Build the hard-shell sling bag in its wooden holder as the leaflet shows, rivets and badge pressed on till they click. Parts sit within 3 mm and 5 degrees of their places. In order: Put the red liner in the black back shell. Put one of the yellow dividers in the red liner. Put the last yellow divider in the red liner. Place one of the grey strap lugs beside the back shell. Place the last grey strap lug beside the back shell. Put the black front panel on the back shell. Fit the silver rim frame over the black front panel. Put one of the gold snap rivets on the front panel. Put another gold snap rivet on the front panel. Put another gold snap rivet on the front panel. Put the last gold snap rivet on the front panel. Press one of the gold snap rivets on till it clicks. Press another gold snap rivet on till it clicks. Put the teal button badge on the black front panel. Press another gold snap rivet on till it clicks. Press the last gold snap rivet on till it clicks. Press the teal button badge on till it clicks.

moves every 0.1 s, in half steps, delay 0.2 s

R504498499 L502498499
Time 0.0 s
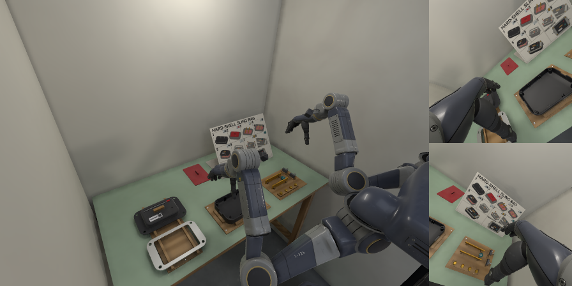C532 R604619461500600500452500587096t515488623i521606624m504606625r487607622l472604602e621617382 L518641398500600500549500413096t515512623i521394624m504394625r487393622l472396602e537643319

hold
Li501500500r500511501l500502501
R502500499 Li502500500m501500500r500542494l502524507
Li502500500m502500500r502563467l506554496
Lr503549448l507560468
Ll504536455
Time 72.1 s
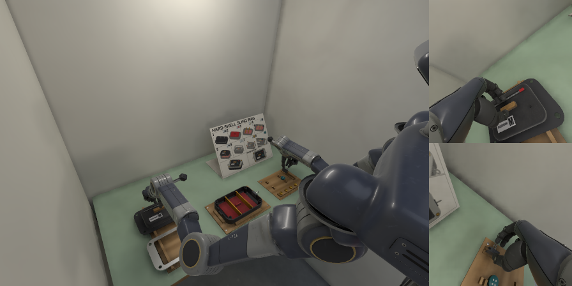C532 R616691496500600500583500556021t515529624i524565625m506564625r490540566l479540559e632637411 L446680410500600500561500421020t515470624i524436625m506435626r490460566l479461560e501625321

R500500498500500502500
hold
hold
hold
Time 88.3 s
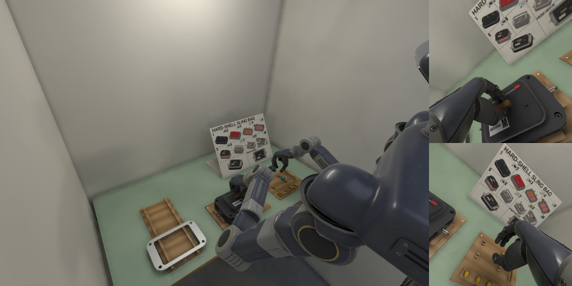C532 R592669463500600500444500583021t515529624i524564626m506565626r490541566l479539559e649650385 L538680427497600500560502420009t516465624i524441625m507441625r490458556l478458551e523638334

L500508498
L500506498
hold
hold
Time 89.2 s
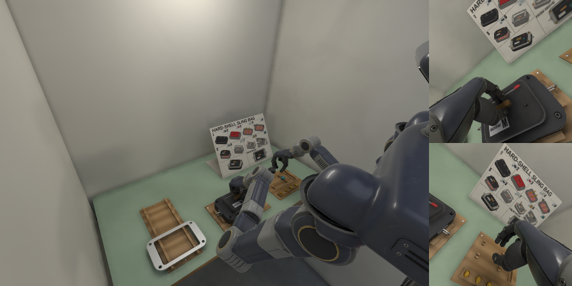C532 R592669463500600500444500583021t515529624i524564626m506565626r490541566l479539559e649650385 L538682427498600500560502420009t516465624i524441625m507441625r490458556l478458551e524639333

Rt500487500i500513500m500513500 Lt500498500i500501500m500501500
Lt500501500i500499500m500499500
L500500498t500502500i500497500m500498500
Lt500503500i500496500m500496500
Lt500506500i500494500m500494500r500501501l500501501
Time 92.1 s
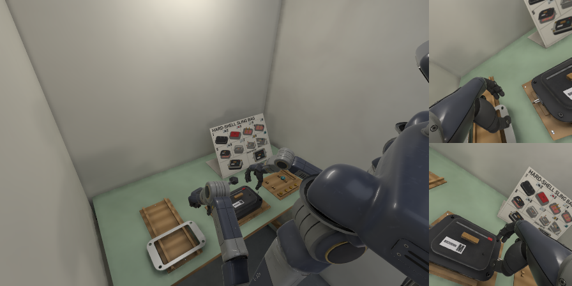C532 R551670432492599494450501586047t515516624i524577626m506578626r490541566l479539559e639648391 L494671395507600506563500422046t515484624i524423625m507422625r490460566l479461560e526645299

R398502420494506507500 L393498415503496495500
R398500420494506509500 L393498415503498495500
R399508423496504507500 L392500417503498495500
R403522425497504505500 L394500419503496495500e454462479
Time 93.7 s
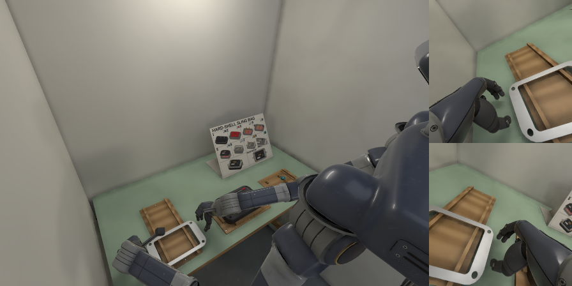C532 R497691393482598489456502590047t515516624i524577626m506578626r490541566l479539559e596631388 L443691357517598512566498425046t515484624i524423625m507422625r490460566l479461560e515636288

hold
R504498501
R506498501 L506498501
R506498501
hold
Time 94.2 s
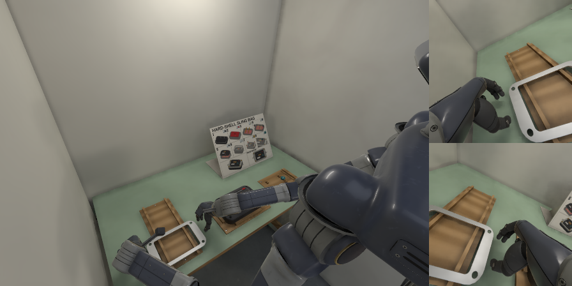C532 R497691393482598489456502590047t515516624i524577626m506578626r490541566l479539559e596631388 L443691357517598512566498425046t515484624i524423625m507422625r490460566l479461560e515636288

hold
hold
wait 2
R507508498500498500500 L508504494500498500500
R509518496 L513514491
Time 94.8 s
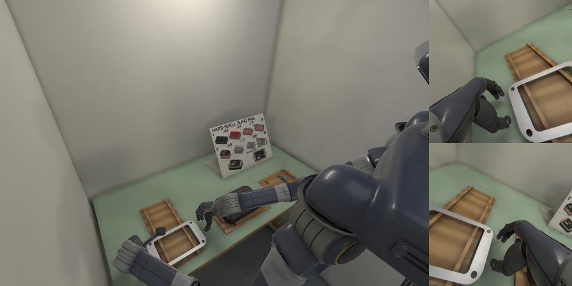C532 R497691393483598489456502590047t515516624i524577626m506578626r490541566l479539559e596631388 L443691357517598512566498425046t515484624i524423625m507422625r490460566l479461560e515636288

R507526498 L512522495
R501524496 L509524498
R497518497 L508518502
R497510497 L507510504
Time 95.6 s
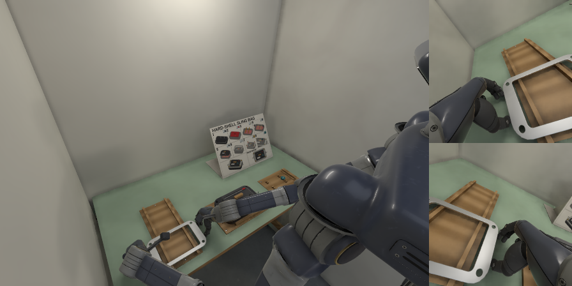C532 R496698391483598489456503590046t514516624i523577626m506578626r490541566l479539559e594630385 L446697357517598512567498426046t514484624i524423625m507422625r490460566l479461560e519639289

R494494492 L513498507
R496492493t504500501 L511496507
R496486493 L511490507t504501501
R496480493t505500501 L511486507i502500500
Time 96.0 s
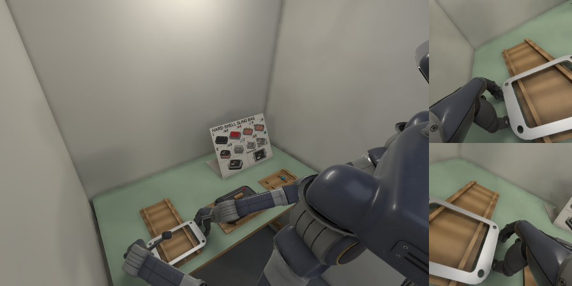C532 R496698391483598489456503590046t512516624i522577625m506578626r490541566l479539559e593629385 L447696357516598512567498426046t513483624i522423625m507422625r490460566l479461560e520639289

R496478493 L511484505
R498480491t506499500i502500500 L513486505t505501500
Ri503500500 Li503500500
Rt506499500 L511498507t506502500
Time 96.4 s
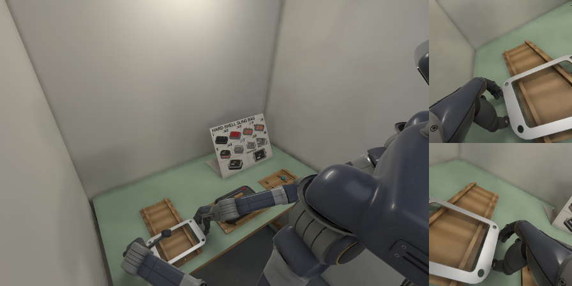C532 R496695391483598489456503590046t513517625i523578626m506578626r490541566l479539559e594630385 L447694357516598512567498426046t513483625i523422625m507422625r490460566l479461560e520639288

Rt507499500 Li503501500
R494492492 Lt506502500
R494488492 L513496507
R496466493 L515474508e494494492
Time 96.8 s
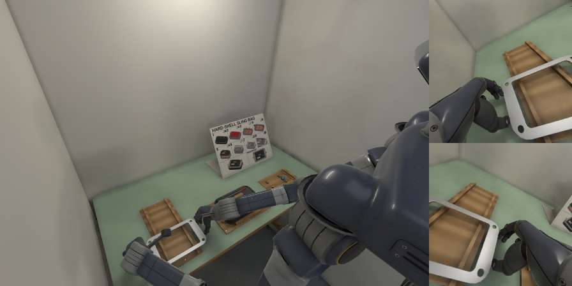C532 R496695391484598489456503590046t514517624i524578626m506578626r490541566l479539559e594630385 L446693357516598512567498426046t514483624i524423625m507422625r490460566l479461560e520639288

R499444494t507499500i502499499 L516452510
R508430502e509500525 L524436518t506502500
R522428511 L539434528
R541442526t508499500 L560448543
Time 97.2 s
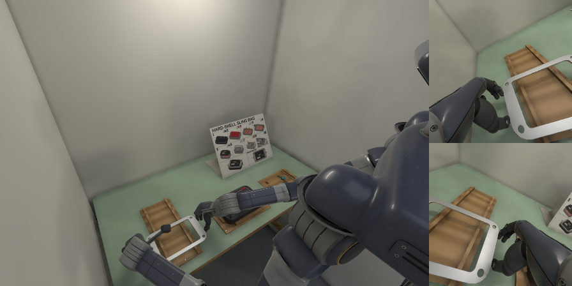C532 R497686392483598489456502590046t514516624i524577625m506578626r490541566l479539559e596631389 L447685358516598512568498426046t514484624i524423625m507422625r490460566l479461560e519638286

R556462540 L575468557
R565480548i502499501 L583484565e521516515
R567490549 L585496566t507501500e523518516
R567494547 L586500564t507501501e524518520
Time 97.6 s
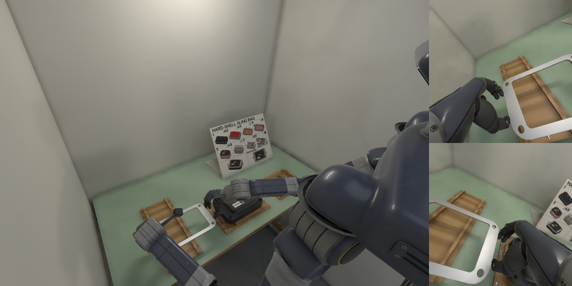C532 R507678400483598489456502590046t514516624i524577625m506578626r490541566l479539559e604635394 L457677366516598512568498426046t514484624i524423625m507422625r490460566l479461560e522640287

R567496547 L588500564e523518524
R567496547t508499501i501500500 L587498566i501499500e521516525
R569496547 L587498566e518514527
R568496549 L587498566e516512527
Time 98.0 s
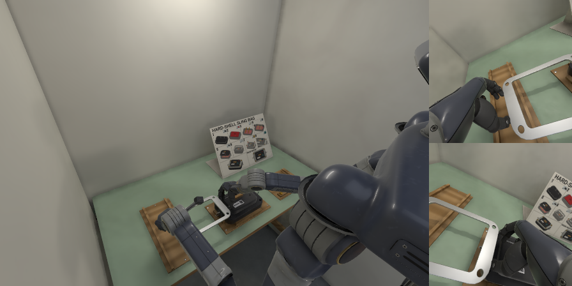C532 R525678414483598489456502590047t515516624i524577626m506578626r490541566l479539559e623644395 L475677379516598512568498426046t514484625i524423625m507422625r490460566l479461560e528644292

R567496549 L588500564e512510528
R567496549 L588500564t508501500e508508527
R567496547 L588498564e501506529
R567498547 L588500562e497502530
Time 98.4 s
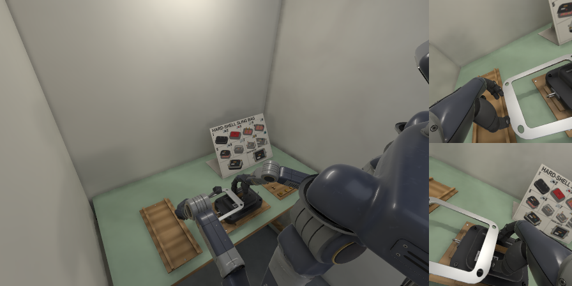C532 R538678425483598489455502589047t515516625i524577626m506578626r490541566l479539559e633647392 L489677390516598512567498426046t514483625i524423625m507422625r490460566l479461560e531646296

R567498547t508499500 L588500562
R567498547 L586498562t508502500
R562500543 L581502558
R541512528 L562512542
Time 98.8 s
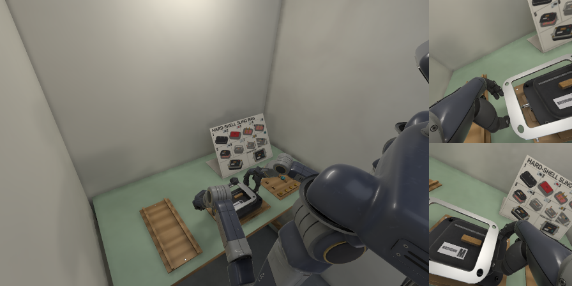C532 R554678437483598489455502589046t515516625i524577626m506578626r490541566l479539559e642650385 L505677403516598511567498426046t514483624i524422625m507422625r490460566l479461560e530647302

R518522510 L540522524
R503520497 L524520512i502500501
R496512491 L515512506t509502501
L514506503
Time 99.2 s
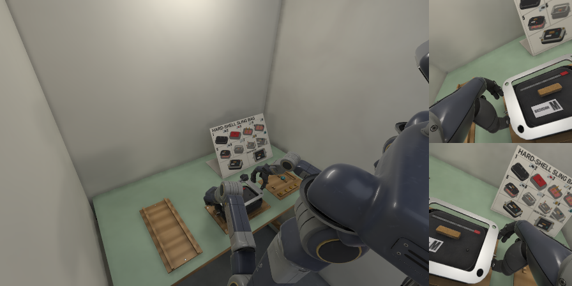C532 R563681444483598489455502589046t515516625i524577626m506578626r490541566l479539559e645651381 L514681410516598511567498426046t514483624i524422625m507422625r490460566l479461560e530647307

Lt509502500i502500500
Rt509499500
hold
Ri501500500
hold
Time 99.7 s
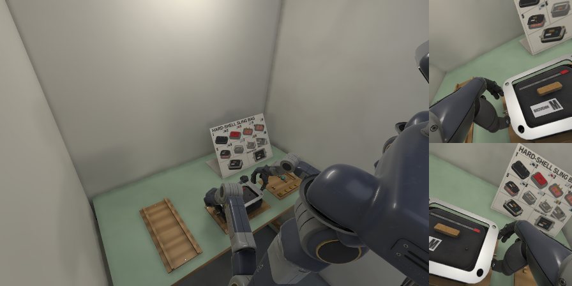C532 R563682444483598489455502589046t515516624i524577626m506578626r490541566l479539559e645651380 L514682410516598512567498426046t515484624i524423626m507422625r490460566l479461560e531647307

Li501500499
hold
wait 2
R493506486 L514504501
R492512484 L513510499
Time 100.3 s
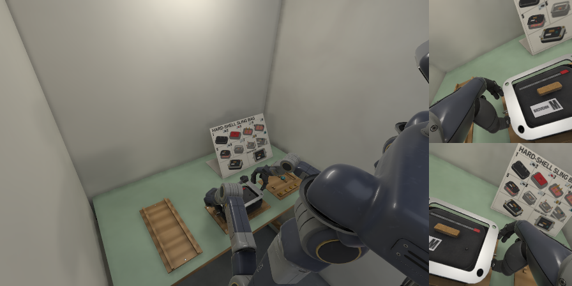C532 R563682444483598489455502589046t515516624i524577625m506578626r490541566l479539559e645651380 L514682410516598512567498426047t515484624i524423625m507422625r490460566l479461560e531647307

R491516486 L513516499
R491518487 L514518501i501499501e500500498
R493518488 L514518503t509501501
R493516488i501499499 L514514503
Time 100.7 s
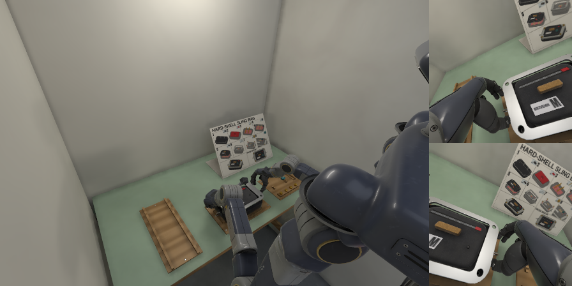C532 R563685443483598489455502589046t515516624i524577625m506578626r490541566l479539559e645651379 L513685409516598512567498426047t515484624i524423625m507422625r490460566l479461560e532648306

R493512488 L514512503
R493508488 L514508503i501500500
R492506490 L514506503
R494506490t509499500 L514506503t509501500
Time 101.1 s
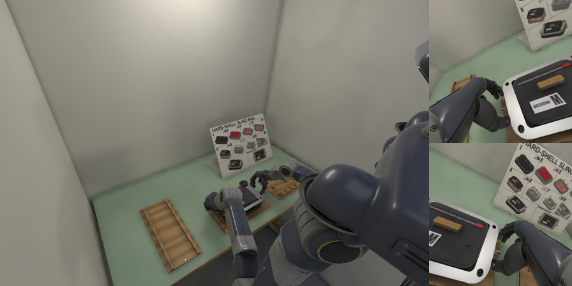C532 R563689443483598489455502589046t515516624i524577625m506578626r490541566l479539559e645651378 L513688409516598512567498426046t515484625i524423626m507422625r490460566l479461560e533648305

R496508491i501500501 L510504502
R499508494 L508502500t509502499
R503508495500500502500 L504500499500500500500t508502499
R507508498 L500500498
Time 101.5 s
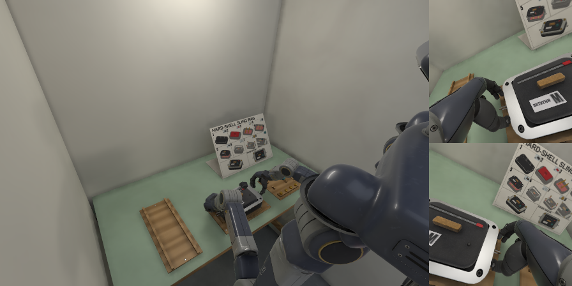C532 R563689444483598489455502589047t515516624i524577625m506578626r490541566l479539559e645651378 L513689409516598512567498426046t515483625i524423626m507422625r490460566l479461560e533648305

R509508498 L497498495
R508504500t504500500i499500500 L496496493t505501500
R506492499t501500500 L497486495t503501501i499500500
R504480499t499500500 L499474496t500500501
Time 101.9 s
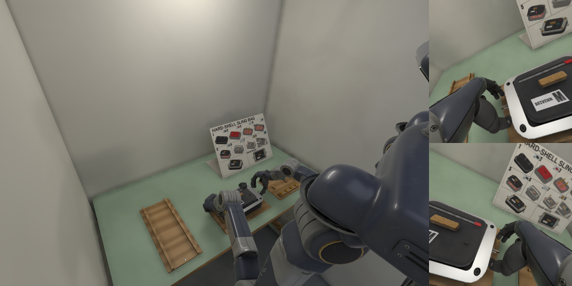C532 R564689444482598488455502589047t521516624i525577626m506578626r490541566l479539559e645651377 L512689408516598512567498426047t519484624i525423626m507422625r490460566l479461560e534648305

R504470499t496500501 L499468496t499500501
R504468499t494501501 L499470498t496499500
R502478499t495501500 L500480498t495499500
R500490498 L502490499
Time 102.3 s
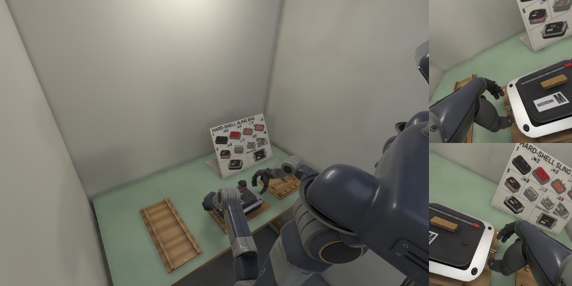C532 R565685444482598489455502589047t519515625i524577626m506578626r490541566l479539559e645651377 L512684407516598512567498426048t520485625i524423626m507422625r490460566l479461560e532648305

Lt497499500
Rt499500500
L500498498
hold
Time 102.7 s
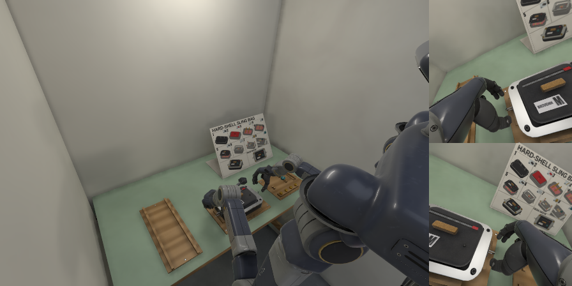C532 R565683444482598489455502589046t516517624i524577626m506578626r490541566l479539559e645651378 L512682407516598512567498426047t515484625i524423626m507422625r490460566l479461560e532648305

hold
hold
L500500498
R500500498 L499500498
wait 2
R500498498
hold
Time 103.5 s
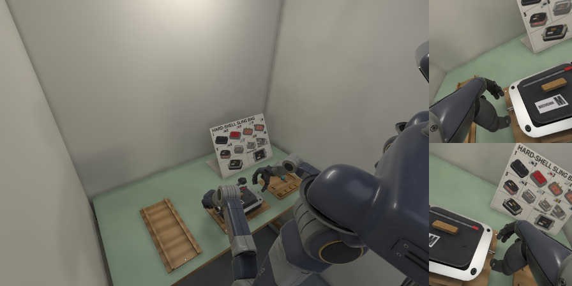C532 R565683444482598489455502589046t515517625i524577626m506578626r490541566l479539559e645651378 L511682407516598512567498426046t515484625i524423626m507422625r490460566l479461560e532648305

Rt500499500i500502500m500499499
Rt500493501i499509501m499490495
Rt500483501i496519501m499474480
Rt500477499i495522499m500469461
Rt500479497i494518497m500481462
Ri495509497m501494474
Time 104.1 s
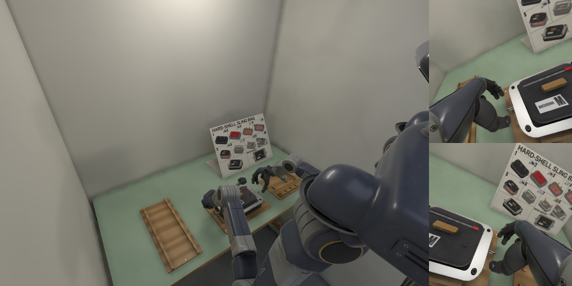C532 R565683444482598489455502589053t515508626i522588627m506564617r490541566l479539559e645651378 L511682407516598512567498426046t515484625i524423626m507422625r490460566l479461560e532648305

hold
Rm500499494
hold
hold
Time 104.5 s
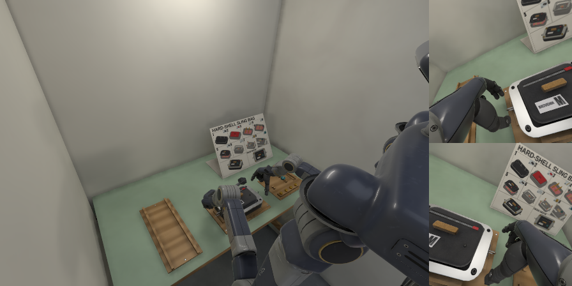C532 R565683444482598489455502589072t515488623i516605624m506544577r490541566l479539559e645651378 L511682407516598512567498426046t515484625i524423626m507422625r490460566l479461560e532648305

R510480500t500514502i500485502 L501474496t500495500i500506500m500504501
R524464502503498497500t500517502i500482502 L494450490500502500500e473490500
R562472507509492490500t500515501i500485501 L470444472499518506500t500494499i500506499m500505500
R600488512512488484500t500511500i500488500 L444452450497536512500t500495500i500506500m500506500
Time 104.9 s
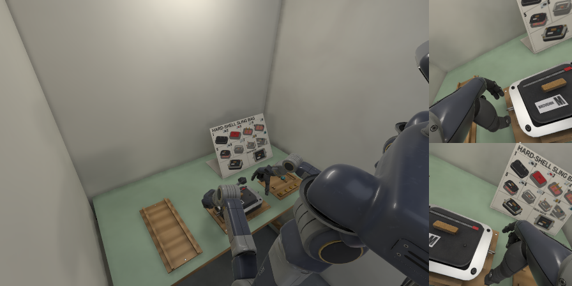C532 R567680445483598489455502589060t515495624i515596625m506543574r490541566l479539559e645651378 L511678407516598512567498426041t515481625i524426626m507424625r490460566l479461560e530647305

R616498513512486482500t500511500i500489500 L424468430495548513500t500495500i500505500m500506500
R612510512513484480500t500512500i500488500 L414482422494554515500t500496500i500505500m500505500e452466443
R582542509510488486500t500510500i500488500 L414488422494554515500t500495500i500506500m500506500
R546568507506494493500t500509500i500495500 L420490430494550515500t500495500i500505500m500506500
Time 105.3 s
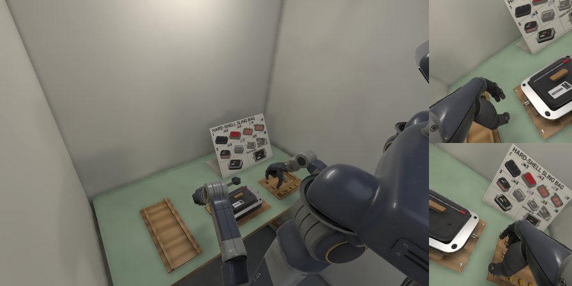C532 R588678447494600496447500585035t515512625i515579626m506543574r490541566l479539559e646652365 L497670395510599505543501410028t515475625i524433625m506431626r490460566l479461560e521642295

R520566503t500509500i500494500 L440490449497536512500t500495500i500505500m500506500
R508550500t500502499i500494499 L463494466498524508500t500495500i500506500m500506500
R504530499t500502500i500497500 L482496479497514503500t500495500i500505500m500506500
R502514499t500504499i500496499 L493496488498506501500t500495500i500506500m500506500
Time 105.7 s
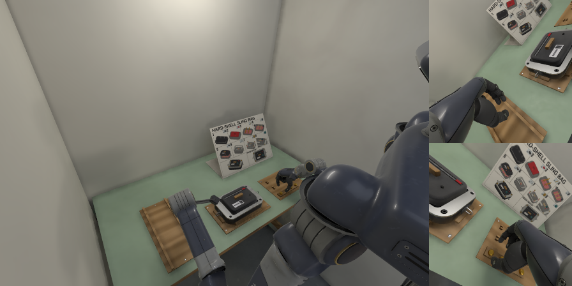C532 R597691448500600500443500582018t515523625i515570626m506543574r490541566l479539559e645652358 L481668382501600501513501401015t515469625i524440626m506439626r490460566l479461560e514635288

Rt501511498i501492498m500500498r500500498l500501498 Lt500495500i500506500m500506500
Rt500501500i500499500m500500501r500500501l500501500 Lt500494500i500506500m500506500
Ri499504501m500500501l500500501 Lt500494500
Rr500500501 Lt500498499m500502499
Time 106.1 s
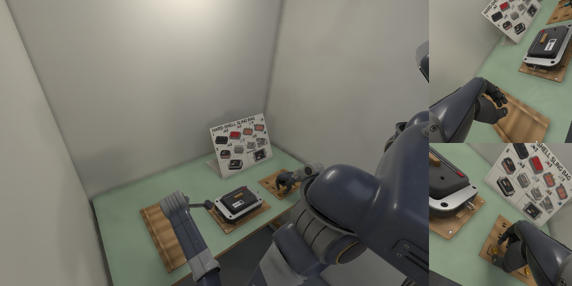C532 R597694448500600500443500582011t515528624i516564624m506543573r490541565l479539559e645651358 L479668380500600500508500400003t515464625i524446626m507445626r490460566l479461560e514635288

R502500500 Lt500494498i499503498m500503498r500499499l500500499
Lt500491497i498505498m499505498r500499498l500500498
Lt501488496i498505498m499506498r500500497l501500497
L504498501t500496499i500502499m500502499r500500497
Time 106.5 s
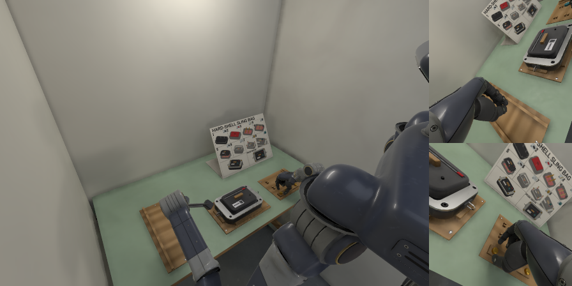C532 R597694449500600500443500582015t515526624i515568625m506543574r490541566l479539560e645651358 L479668380500600499508499400000t515459624i524450625m507450625r490460565l479461559e514635288

Li500502499m500501499r500500497l500500498
Lr500500497l500500498
Lr500499498l500499498
hold
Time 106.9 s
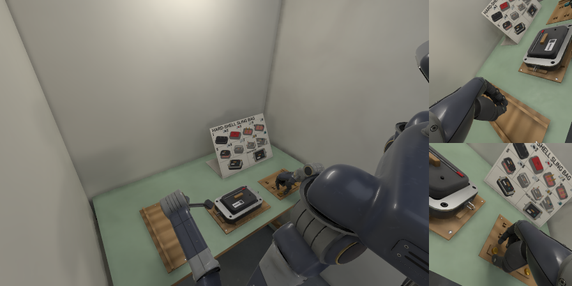C532 R597694449500600500443500582015t515526624i515568625m506543574r490540566l479539560e645651358 L480668380500600499508499400000t515458624i524450625m506450625r490460562l479461556e514635288

Lm500502499
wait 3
R502508499
R502516499
R502516499
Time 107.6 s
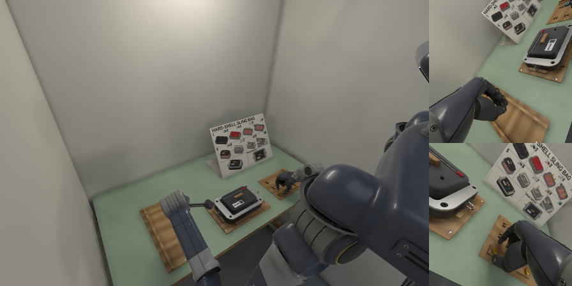C532 R597694449500600500443500582015t515526624i515568625m506543574r490540566l479539560e645651358 L480668380500600499508499400000t515458624i524450625m506450625r490459560l479460554e514635288

R502512500
hold
hold
hold
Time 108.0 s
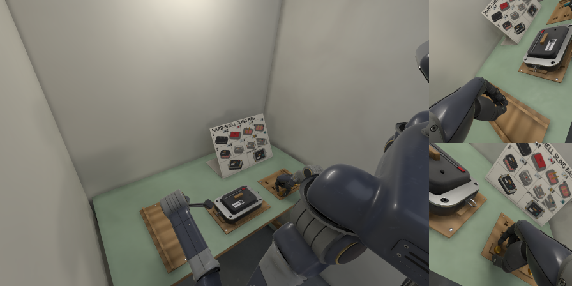C532 R597697449500600500443500582015t515526624i515568625m506543574r490540566l479539560e645651358 L480668380500600499508499400000t515458624i524450625m506450625r490459560l479460554e514635288

hold
R502500499
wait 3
Rt500506500i500495500
hold
Rt500505500i500495500
Rt500504500i500494500
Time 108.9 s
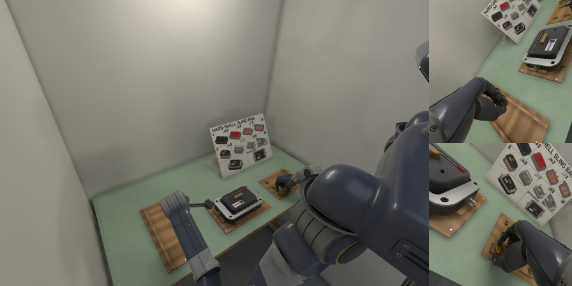C532 R597697449500600500443500582013t515527624i515567626m506543574r490540566l479539560e645651358 L480668380500600499508499400000t515458624i524450625m506450625r490459560l479460554e514635288

Rt500504500i500495500
Rt500505500i500499500
Rt500503499i501495499
Rt501508497i502490497m500500498r500500498l500500498
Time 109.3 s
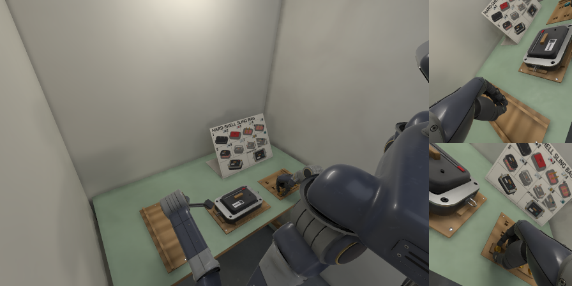C532 R597697449500600500443500582005t515532625i515561626m506543574r490540566l479539560e645651358 L480668380500600499508499400000t515458624i524450625m506450625r490459560l479460554e514635288

Rt501513495i502485494m500500497r500500497l501500497
Rt501514495i502485494m500500497r500500497
R502494499t501512496i502488496m500500497r500500497l501501497
R502480499t501508498i501493498m500500497r500500497
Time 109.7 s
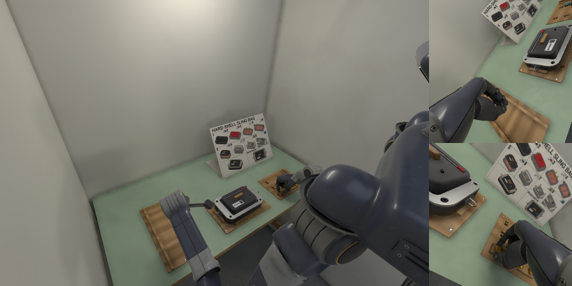C532 R597697449500600500443500582003t515533624i516559625m506543572r490540564l479539557e645651358 L480668380500600499508499400000t515458624i524450625m506450625r490459560l479460554e514635288

R502460499t501506499i501495499m500500497r500500497l500500498
R500440498i501494498m500500497r500500497l500500498
R493422494m500500497r500501498
R479404485m500500497l500501499
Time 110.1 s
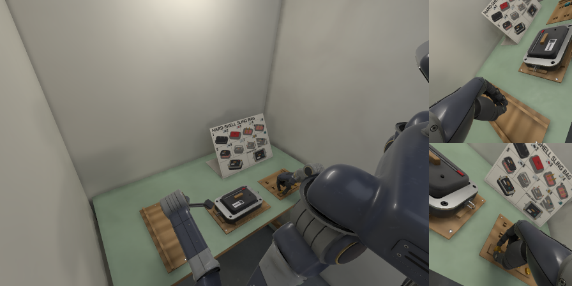C532 R597691448500600500443500583004t515533624i516560626m506544568r490540560l479540555e645652359 L480668380500600499508499400000t515458624i524450625m506450625r490459560l479460554e514635288

R454418468t501508498m500501498l500501499
R422456447t501509497i501492498m500501498r499501499l500501499
R403486434t501511497i501490497r500501498l500501499
R396496428t501511496i501489496m500500498r500501498l500501499
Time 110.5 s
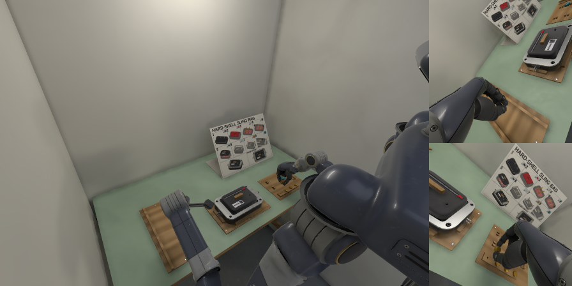C532 R592675445499600500443499582004t515533625i516559625m506544565r490541559l479541553e646652363 L480668380500600499508499400000t515458624i524450625m506450625r490459560l479460554e514635288

R396498428t501512496i502487495l500501499e495498563
R395498430t501514495i502486495r500501499
R399500431l500500499
R396500428
